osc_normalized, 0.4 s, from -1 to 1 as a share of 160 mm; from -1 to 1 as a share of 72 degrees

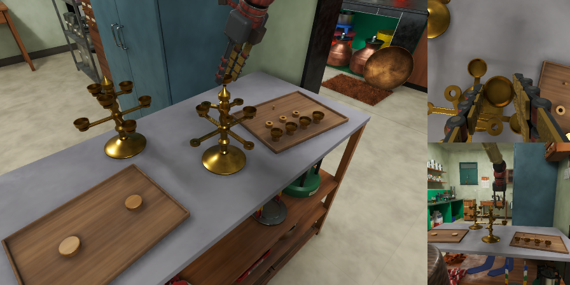R 738 -234 1050, 39 4 -92, 11 -99 1, 39. Camera 260 232 1348, 59 -51 -63, -67 -74 -2

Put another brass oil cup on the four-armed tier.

[-0.003, 0.603, 0.030, -0.004, 0.000, 0.012, 0.56]
